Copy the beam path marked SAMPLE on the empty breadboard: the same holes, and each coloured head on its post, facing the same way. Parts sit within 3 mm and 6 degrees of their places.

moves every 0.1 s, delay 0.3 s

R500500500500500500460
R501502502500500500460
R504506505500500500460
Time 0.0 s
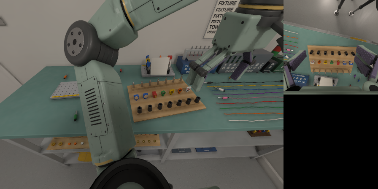C545 R549544304500600500403500475120e471526314

R509514512500500500460
R513521520500501500460
R518529527500501500460
R522535532500501500460
R524538535500500500460
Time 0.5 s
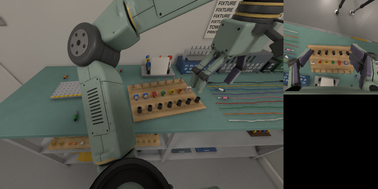C545 R552548308500600500403500475094e472527315

R524538535501500499466
R524538535501501499500
R524539535
R524540534
R523541534501501499500e517519511
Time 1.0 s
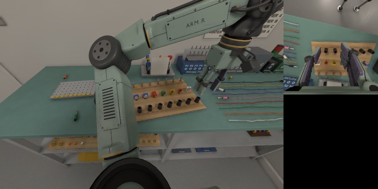C545 R563566324500600500403500477049e478536323

R521539531e515517509
R518536526
R513528518
R507520510
R502510504
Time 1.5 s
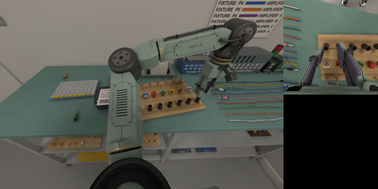C545 R575586341500600499402499478038e487546329

R501504501
hold
R500500500500501500500
hold
hold
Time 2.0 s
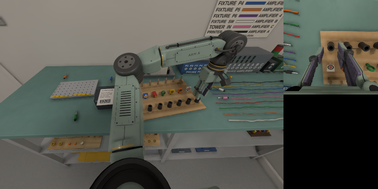C545 R578593345500600500402500478038e490551331

hold
R500504501
R500509501
R500516500
R500520500
R500518500
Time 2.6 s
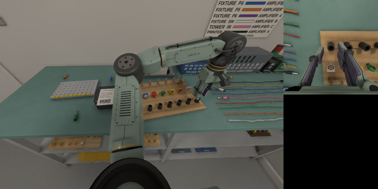C545 R577594345500600500402500479038e490552331

R500512500e499503501
R500506500e499499500
hold
R500500500
hold
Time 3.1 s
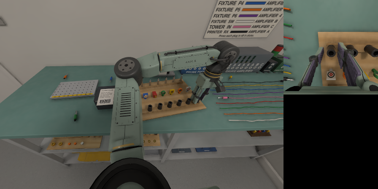C545 R577603345500600500402500479038e489556332

R500500500500500500462
hold
hold
hold
hold
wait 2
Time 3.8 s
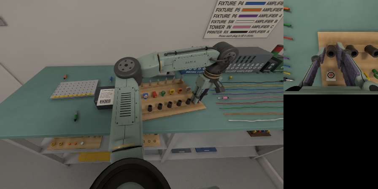C545 R577603345500600500402500479025e489556332

hold
R500499500
R500494500
R499486500
R495474501500502500500
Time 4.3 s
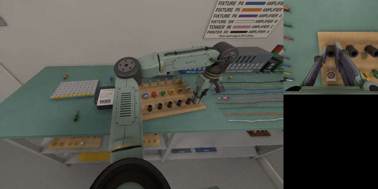C545 R577603345500600500402500479019e489556332

R488465503500504500500
R473464507500506500500
R458471511500508501500e468489491
R448482515500508501500e459495490
R443491516500508501500e454502489
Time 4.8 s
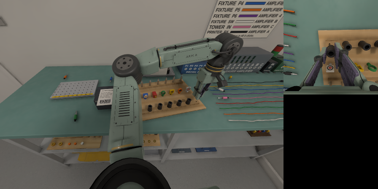C545 R575593346501600500402501482019e488552331

R443498516499508500500e454506488
R442500516499509500500e454497481
R442501515500509501500e457496479
R442501515500508501500e460502480
R443501516500508501500e463501479
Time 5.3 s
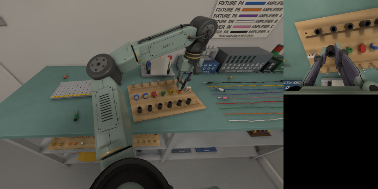C545 R549584353501600500400501496019e467551326

R443501516500508501500e466495475
R441500516500508501500e468498475
R443500515500508500500e472507480
R441500516500508500500e474502478
R442500516500508501500e477495476
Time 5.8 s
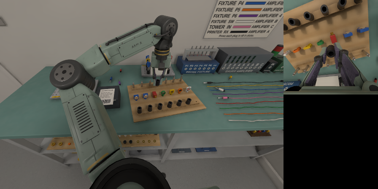C545 R519585361500600500401500511019e446550314

R443500515500508501500e481497479
R443500515500508501500e483504483
R441502516500508500500e485508486
R442501516500509500500e489499486
R442501516501509501500e492493486
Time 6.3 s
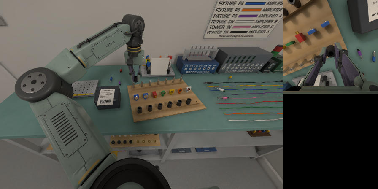C545 R490585369500600500403500526019e433550303

R442499516501508501500e494495489
R443500516501508501500e496501495
R443501516500508501500e499504501
R442501516500508501500e501505503
R443501516501508501500e504502508
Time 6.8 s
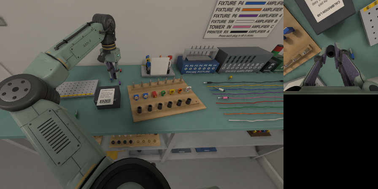C545 R459585377501600500408501540019e428550297

R443503516501508501500e507503510
R444507516501508501500e509505514
R453514514501508501500e509507515
R464520511501507501500
R479520507500505501500
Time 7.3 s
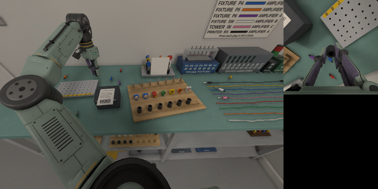C545 R429586385501600500415501553019e429552299

R491515504
R499508502501501501500
R500503501
hold
hold
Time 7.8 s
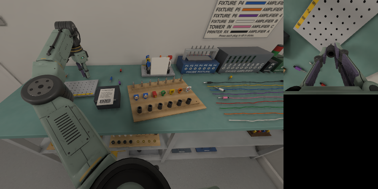C545 R413594389501600499421501561019e432556305

hold
hold
R501508500
R502515500
R501515500
R501509500
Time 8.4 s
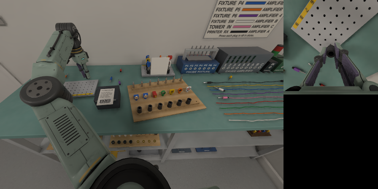C545 R413595389500600500421500561019e431557304

R501506500
R500506500
R500508500
R499510500
R500510500
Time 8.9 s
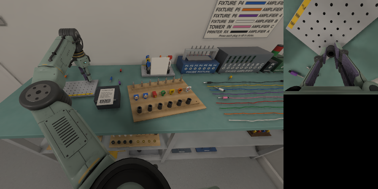C545 R413600390500600500421500561019e429560303

hold
hold
hold
R500501500499500500519
hold
